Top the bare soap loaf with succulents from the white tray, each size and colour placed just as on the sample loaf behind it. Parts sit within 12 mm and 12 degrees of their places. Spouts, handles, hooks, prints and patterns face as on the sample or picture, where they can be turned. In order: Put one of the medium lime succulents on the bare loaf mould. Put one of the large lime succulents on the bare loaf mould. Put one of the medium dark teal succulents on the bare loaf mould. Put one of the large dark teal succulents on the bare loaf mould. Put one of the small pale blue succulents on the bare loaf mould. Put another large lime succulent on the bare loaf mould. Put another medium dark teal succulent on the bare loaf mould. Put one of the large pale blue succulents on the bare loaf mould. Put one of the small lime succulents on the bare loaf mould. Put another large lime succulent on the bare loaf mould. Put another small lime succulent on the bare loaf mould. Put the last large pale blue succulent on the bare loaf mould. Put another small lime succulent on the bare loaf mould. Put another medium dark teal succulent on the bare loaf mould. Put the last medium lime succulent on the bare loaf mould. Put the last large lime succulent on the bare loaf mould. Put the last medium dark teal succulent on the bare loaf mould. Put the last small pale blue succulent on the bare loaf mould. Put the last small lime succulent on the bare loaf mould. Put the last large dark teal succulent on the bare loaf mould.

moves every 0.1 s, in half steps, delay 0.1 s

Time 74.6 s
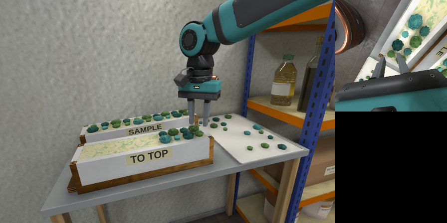C519 R524551366499600500412500548032

R608536525500504500500
R601554523499504498500
R599564524
R599570523502504499500
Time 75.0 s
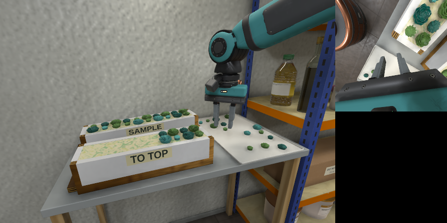C519 R543557371499600499414500550032

R598570521
R590564518502504499500
R578556516
R557540512
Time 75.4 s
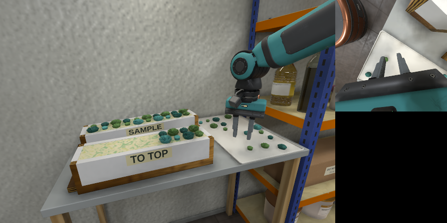C519 R561570375499600500415500552032

R537524507
R518510503
hold
hold
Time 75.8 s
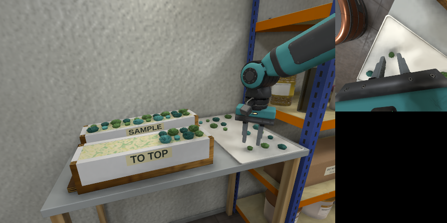C519 R569576377500600500415500553032

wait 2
R502498499
R502504499
R502514499
R500522500
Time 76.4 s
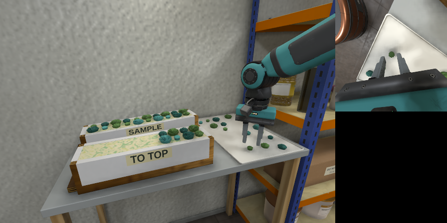C519 R569577377500600500415500553032

R500524500
R501520497500500500497
R501514497
R501508497500500500497
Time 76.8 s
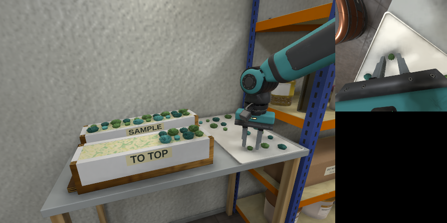C519 R569581378500600500415500553029

R502502499
R502498499500500500497
hold
R502498499500500500497
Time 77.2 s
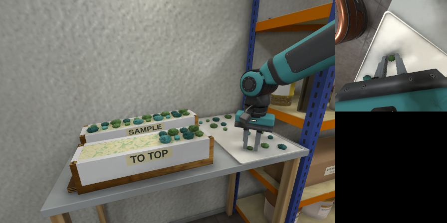C519 R569582378500600500415500553023

hold
R502498499500500500497
hold
R499496498500500500497
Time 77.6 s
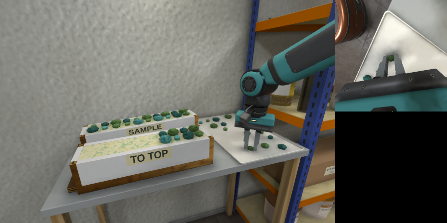C519 R569582378500600500415500553018

hold
hold
R502498499
R502492499
R502482499
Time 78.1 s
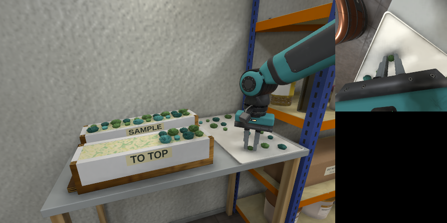C519 R569582378500600500415501553018

R499464498
R493444497501502502500
R480432494500504500500
R459430488500508500500
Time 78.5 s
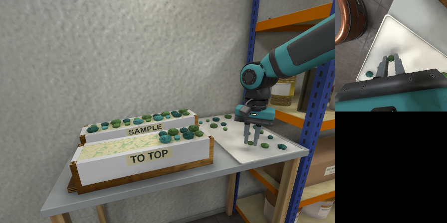C519 R568576377500600500415500553018

R434436482500512500500
R411438477500516500500
R397438474500520500500
R393436471500520500500
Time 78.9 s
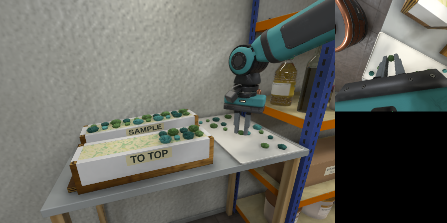C519 R556564374500600500420500560018

R392440472500520500500
R390446471500520503500
R388460470500520503500
R385476468499522501500
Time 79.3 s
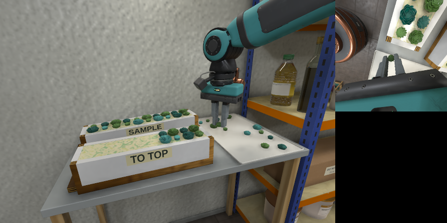C519 R535554369500600500428500570018

R380490468499522501500
R377496468499522501500
R377500468499522502500
R379500469500522500500
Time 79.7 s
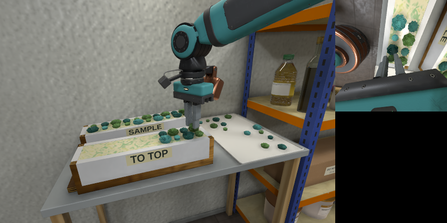C519 R513552364501600500439500579018

R384506471500522500500
R397510473501520503500
R419510479501516503500
R445508483501510503500
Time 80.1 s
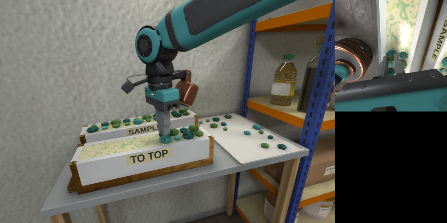C519 R493554359501600500450500587018

R469504489499506502500
R487502495
hold
hold
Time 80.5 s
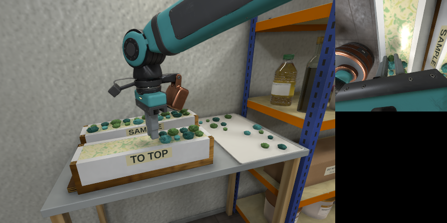C519 R487555357500600500453500588018

R503496499
hold
R503502499
R503512499
R503520499
R503522499
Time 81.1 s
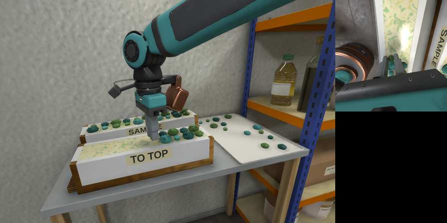C519 R486556357500600500453500588018

R503518499
R503514499
R501508498500500500508
hold
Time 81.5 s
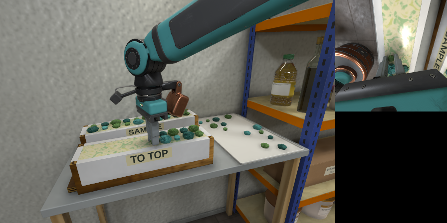C519 R487560357500600500453500588018

hold
R503498499
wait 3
R503484499
R503470499
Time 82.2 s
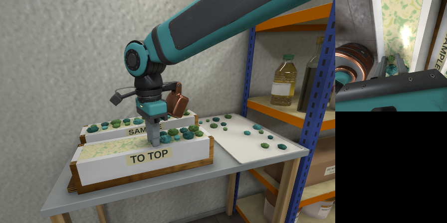C519 R487560357500600500453500588026

R505450503
R513444509500498500523
R527452526500494500500
R543468543502492501500
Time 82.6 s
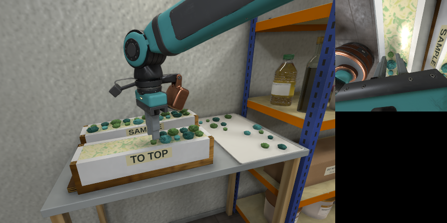C519 R487554358500600500453500588034

R564486567500488500500
R579494584500486500500
R590500595500482500500
R592502598502482501500
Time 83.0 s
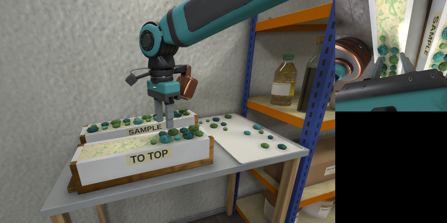C519 R497550369500600499447500585049

R593502598503482499500
R591502599501482498500
R593502600501482498500
R592502599500482500500
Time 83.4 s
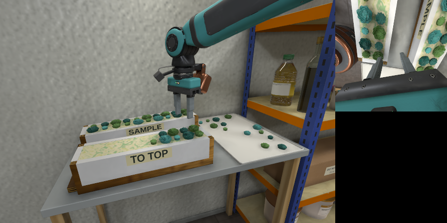C519 R513551387500600500438500578049

R593504597502482501500
R591510596501484499500
R583526587501484499500
R571542577501486499500
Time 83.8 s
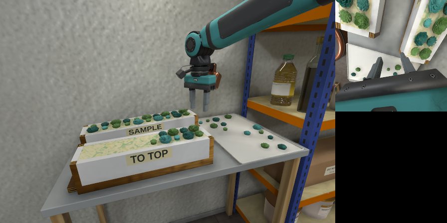C519 R530552405500600499429500571049

R565566568501488499500
R560584564501488499500
R557588559501490502500
R549582553501490502500
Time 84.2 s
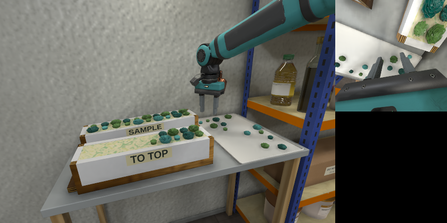C519 R542563419500600499423501564049

R539560538
R525538526502496499500
R514516512
hold
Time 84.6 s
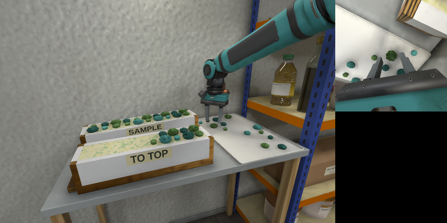C519 R549576427500600500420500561049

hold
hold
R502508499
R502518499
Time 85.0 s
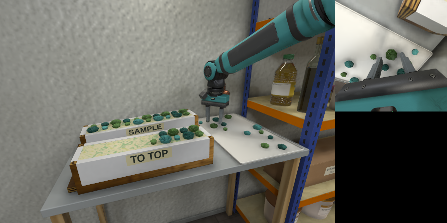C519 R550577427500600500420500560049

R504524499
R504522499500500500497
R503516498500500500496
R502510499
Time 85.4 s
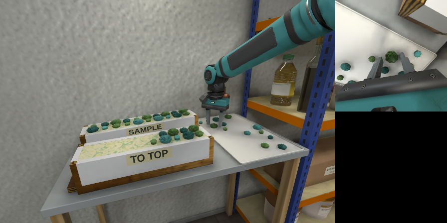C519 R551581427500600500420500560045

R502504499500500500497
hold
R502496499500500500497
hold
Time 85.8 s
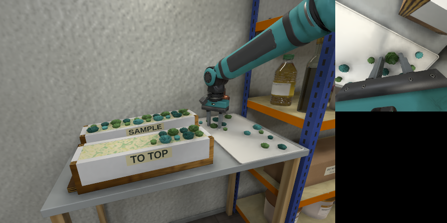C519 R551583427500600500420500560039

R500496497500500500497
hold
R502498499501500502497
hold
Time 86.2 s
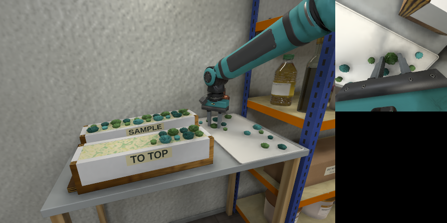C519 R550582427500600500420501560034

hold
hold
R500484500
R499468498
R495442494
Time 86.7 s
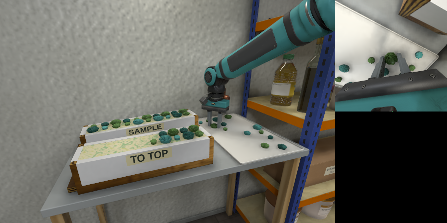C519 R551582427500600500420500560034

R489424486
R473412471
R455408457
R438408442
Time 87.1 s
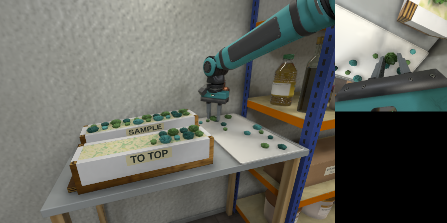C519 R548570425500600500420500560034

R430414435
R427430430
R424452427
R417472420
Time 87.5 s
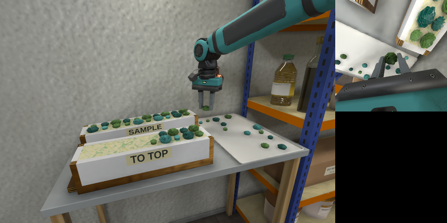C519 R536555414500600501420500560034

R408484412
R403490408
R401494407
R403494408
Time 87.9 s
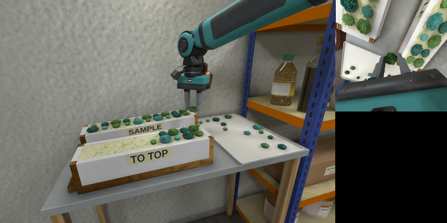C519 R520552399500600501420500560034

R401494407
R401496407
R403500408
R412508417
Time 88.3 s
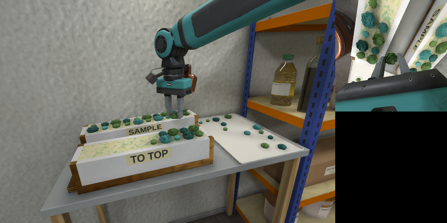C519 R501551382500600501420500560034

R422514426
R443514445
R462510463
R483504480
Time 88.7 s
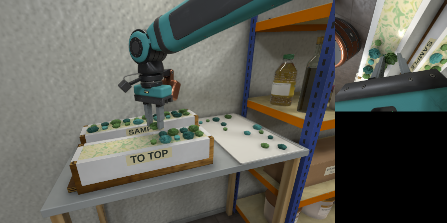C519 R486554369500600501420500560034

hold
hold
hold
R503508500
R503518500
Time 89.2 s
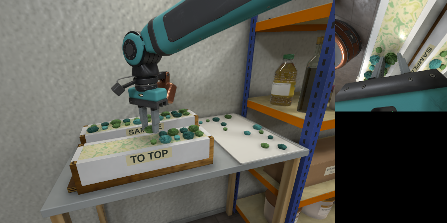C519 R484554366500600500420500560034

R503524500
R502520499
R502516499
R503510498500500500507
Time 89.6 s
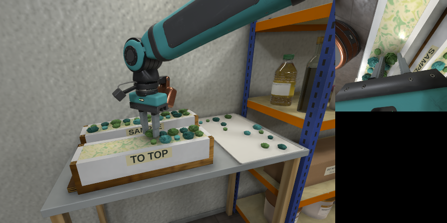C519 R484558367500600500420500560034

R502504499
R502500499
R502498499
hold
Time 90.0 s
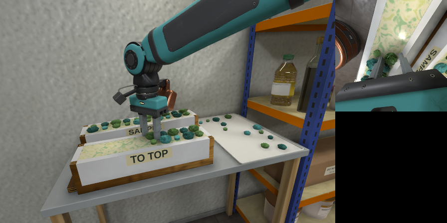C519 R484560367500600500420500560041

hold
R502486499
R503472500
R506454501
R514444505500500500491
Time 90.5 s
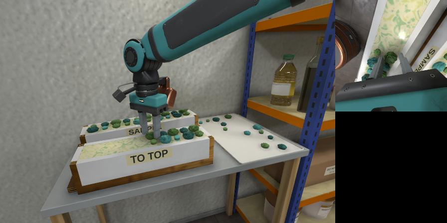C519 R484559367500600500420500560041

R525452513
R542466526
R564488542500502500500
R583498553
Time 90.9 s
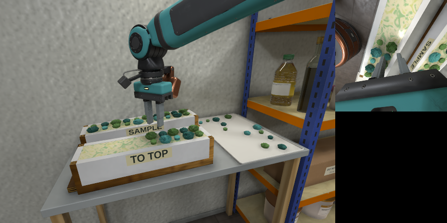C519 R489550370500600500420500560032

R599504563500504500500
R604504566
R607508569500504500500
R607510568502504499500
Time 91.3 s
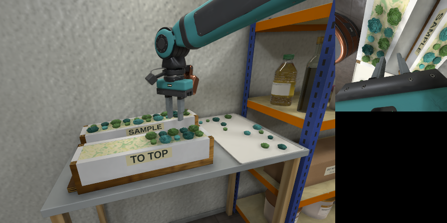C519 R506552382500600500422500562032

R605518567502504499500
R603530563
R599542564500502500500
R598548562500504500500
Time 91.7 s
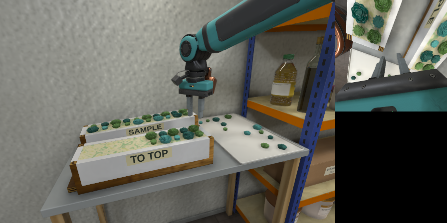C519 R525556394500600500423500564032

R596552563
R597552562502504499500
R597554562
R595552561502504499500
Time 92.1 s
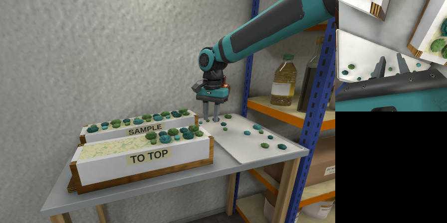C519 R542566406499600499424500565032

R587546554
R576540548
R557528535
R537520523501502499500
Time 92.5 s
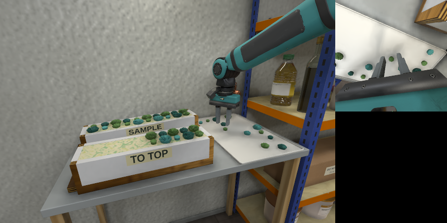C519 R557575416500600500425500566032

R518508511
hold
hold
hold
